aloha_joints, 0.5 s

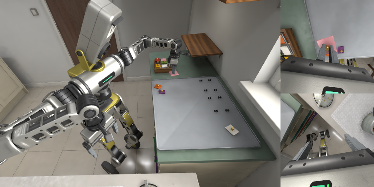R joints 130 65 -106 126 -64 97 -120, 320 -244 243, 0 0 -100, 0 -100 0, 110. L joints 113 105 -103 116 89 -101 29, 282 473 137, 1 0 -100, 29 -96 1, 13. Torso joints 413. Base. Camera 634 -375 753, -47 57 -67, 82 57 -8
[1.974, 1.824, -1.794, 2.032, 1.560, -1.759, 0.513, 0.12, 2.275, 1.129, -1.845, 2.196, -1.117, 1.698, -2.086, 1.00, 0.413, 0.000, 0.000, 0.000]

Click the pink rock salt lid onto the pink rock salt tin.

[1.731, 2.120, -1.551, 1.811, 1.526, -1.744, -0.145, 0.00, 2.273, 1.129, -1.848, 2.200, -1.122, 1.694, -2.085, 1.00, 0.414, 0.000, 0.000, 0.000]
